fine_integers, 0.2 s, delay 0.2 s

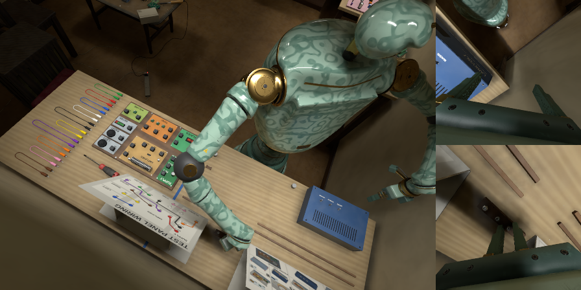R 427 -338 27, 1 0 -100, -32 95 0, 19. L 390 320 133, 0 0 -100, 0 100 0, 110. Base. Camera 464 -503 1034, -42 17 -89, 20 98 10
42674,-33757,2690,-5151,30867,29,1904,38959,31964,13321,-53,31396,22,11000,0,0,0

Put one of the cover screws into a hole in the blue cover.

42789,-33736,2673,-5030,30977,58,4,38964,31973,13316,-53,31397,20,11000,-12,-13,-4
